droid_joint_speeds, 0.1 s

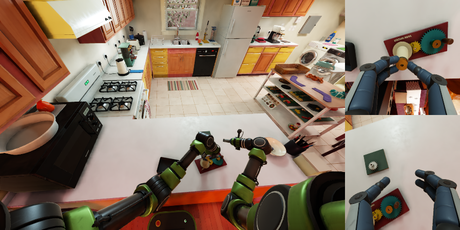R joints 42 7 102 53 -98 61, 547 -449 1070, 56 -10 -82, -21 -98 -2, 54, tips 0 -36 146, 12 35 147, -12 35 147. L joints -49 29 73 29 -75 131, 446 -262 1040, 0 1 -100, -14 -99 -1, 15, tips 0 17 144, 12 -15 145, -12 -14 145. Torso joints 800. Base. Camera 130 6 1808, 69 -5 -72, -6 -100 1

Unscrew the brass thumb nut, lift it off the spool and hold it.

[0.00, 0.00, 0.00, 0.00, 0.00, 0.00, 0.57, 0.000, 0.000, 0.000, 0.000, 0.000, 0.000, 0.000, 0.000, 0.000, -0.18, -0.15, 0.22, -1.20, 0.43, 2.02, 1.00, 0.000, 0.000, 0.000, 0.000, 0.000, 0.000, 0.000, 0.000, 0.000, 0.000, 0.000, 0.000, 0.00]
